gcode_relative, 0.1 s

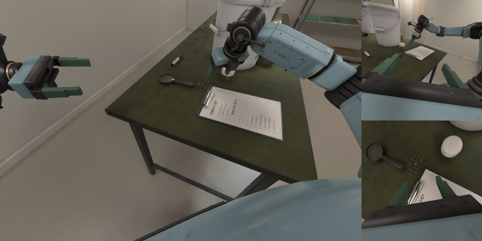R 532 -358 110, 46 -6 -89, -8 -100 2, 70. L 506 95 212, -16 -98 -10, -98 17 -10, 110. Camera 94 -28 418, 62 -24 -75, -36 -93 0

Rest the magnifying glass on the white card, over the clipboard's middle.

T1 G91 G1 X12.0 Y11.3 Z-0.1 A-0.3 B-0.1 C3.9 S66.7
